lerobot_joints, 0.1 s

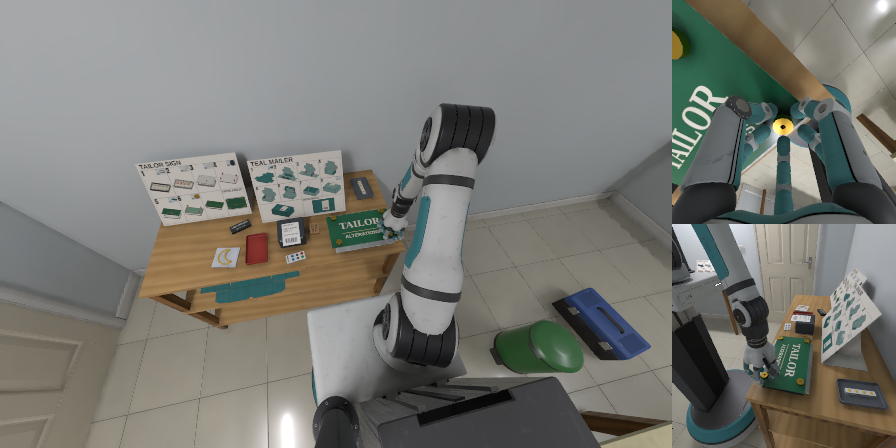R joints 22 43 114 0 23 170, 490 -173 870, 0 0 -100, -98 22 0, 36, tips 0 -26 146, 25 -8 147, 16 21 147, -16 21 147, -25 -8 147. Torso joints 778. Base. Head -11 55. Camera 13 171 1713, 56 -11 -82, -20 -98 0
{"j1.pos": 22.1, "j2.pos": 42.5, "j3.pos": 114.4, "j4.pos": 0.3, "j5.pos": 22.7, "j6.pos": 170.2, "grip.pos": 23, "thumb_x.pos": 0.0, "thumb_y.pos": -26.4, "thumb_z.pos": 146.2, "index_x.pos": 25.0, "index_y.pos": -7.6, "index_z.pos": 147.1, "middle_x.pos": 15.6, "middle_y.pos": 21.0, "middle_z.pos": 147.1, "ring_x.pos": -15.6, "ring_y.pos": 20.7, "ring_z.pos": 146.8, "little_x.pos": -24.7, "little_y.pos": -8.2, "little_z.pos": 146.7, "t1.pos": 778.1, "forward.pos": 0.0, "left.pos": 0.0, "turn_left.pos": 0.0, "pan.pos": -11.5, "tilt.pos": 55.2}

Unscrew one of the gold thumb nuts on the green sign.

{"j1.pos": 22.0, "j2.pos": 42.7, "j3.pos": 114.4, "j4.pos": 0.3, "j5.pos": 22.7, "j6.pos": 169.6, "grip.pos": 20, "thumb_x.pos": 0.0, "thumb_y.pos": -24.4, "thumb_z.pos": 146.7, "index_x.pos": 21.5, "index_y.pos": -7.1, "index_z.pos": 147.1, "middle_x.pos": 12.6, "middle_y.pos": 18.0, "middle_z.pos": 147.1, "ring_x.pos": -13.6, "ring_y.pos": 18.2, "ring_z.pos": 146.8, "little_x.pos": -22.2, "little_y.pos": -6.7, "little_z.pos": 146.7, "t1.pos": 778.1, "forward.pos": 0.0, "left.pos": 0.0, "turn_left.pos": 0.0, "pan.pos": -11.5, "tilt.pos": 55.2}
